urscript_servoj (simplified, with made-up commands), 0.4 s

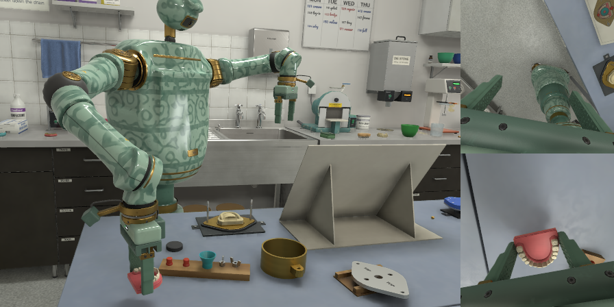R joints 72 67 -95 63 -107 74 -85, 442 -562 57, 2 1 -100, -87 49 -1, 67. L joints 114 56 -103 121 135 -106 97, 383 240 296, 0 0 -100, 0 -100 0, 110. Torso joints 427. Base. Camera 910 -1039 443, -50 84 -20, 86 51 4
right: servoj([1.2595, 1.1646, -1.6620, 1.1075, -1.8594, 1.2953, -1.4920])
right: rq_move(100)
left: servoj([1.9832, 0.9804, -1.7926, 2.1154, 2.3639, -1.8581, 1.7005])
left: rq_move(0)
set_torso([0.427])
set_base([0.000, 0.000, 0.0000])

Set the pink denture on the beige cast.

right: servoj([1.4259, 1.2705, -1.6692, 1.3762, -1.9972, 1.4943, -1.4956])
right: rq_move(109)
set_base([0.000, 0.000, 0.0003])
